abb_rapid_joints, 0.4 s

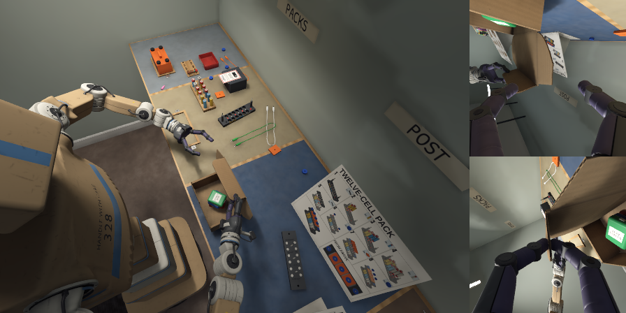R joints 61 51 -90 108 1 -3 -91, 470 -83 1068, 51 82 -27, -48 0 -88, 0, tips 0 -5 145, 0 8 146. L joints 29 56 -60 89 -4 31 -28, 464 206 1009, 52 -85 -13, 82 53 -20, 83, tips 0 50 146, 0 -50 147. Torso joints 603. Base. Camera 319 -335 1869, 24 44 -86, 90 -44 3
T_ROB_R: MoveAbsJ [60.7,50.7,-89.7,108.4,0.5,-3.1,-90.9], vmax, fine, tool0;
T_ROB_R: g_MoveTo 0.0;
T_ROB_R: Set_thumb [0.0,-4.7,145.1];
T_ROB_R: Set_index [0.0,8.5,145.9];
T_ROB_L: MoveAbsJ [29.1,56.1,-59.6,89.4,-3.9,30.6,-28.5], vmax, fine, tool0;
T_ROB_L: g_MoveTo 83.3;
T_ROB_L: Set_thumb [0.0,50.4,145.9];
T_ROB_L: Set_index [0.0,-49.5,146.8];
Set_torso [602.8];
Set_base [0.0,0.0,0.0];

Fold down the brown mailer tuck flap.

T_ROB_R: MoveAbsJ [65.5,50.7,-88.2,107.6,-8.2,-0.8,-79.8], vmax, fine, tool0;
T_ROB_R: Set_thumb [0.0,15.3,133.6];
T_ROB_R: Set_index [0.0,-20.5,128.0];
T_ROB_L: MoveAbsJ [29.1,56.2,-59.5,89.6,-3.9,30.5,-28.4], vmax, fine, tool0;
T_ROB_L: Set_thumb [0.0,50.5,145.9];
T_ROB_L: Set_index [0.0,-49.6,146.7];
Set_base [0.1,-0.2,0.0];
